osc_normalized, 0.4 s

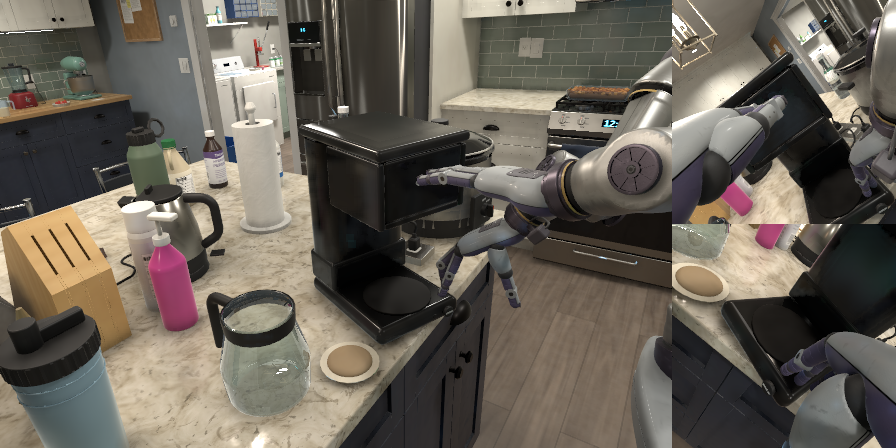R 421 -27 62, -4 4 -100, 99 -12 -4, 106, tips 16 -12 136, 28 115 137, 5 116 138, -18 116 134. L 406 108 243, 35 -24 -91, -74 52 -42, 34, tips 61 -114 82, 33 -159 106, 5 -170 111, -22 -160 106. Camera 358 708 535, 38 -83 -41, -92 -39 -6

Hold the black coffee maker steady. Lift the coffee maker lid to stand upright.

[0.006, 0.005, -0.013, 0.000, 0.000, -0.013, -1.00, 0.000, 0.000, 0.000, 0.000, 0.000, 0.000, 0.000, 0.000, 0.000, 0.000, 0.000, 0.000, 0.029, -0.013, 0.009, 0.000, 0.000, 0.000, 0.36, 0.000, 0.000, 0.000, 0.000, 0.000, 0.000, 0.000, 0.000, 0.000, 0.000, 0.000, 0.000]
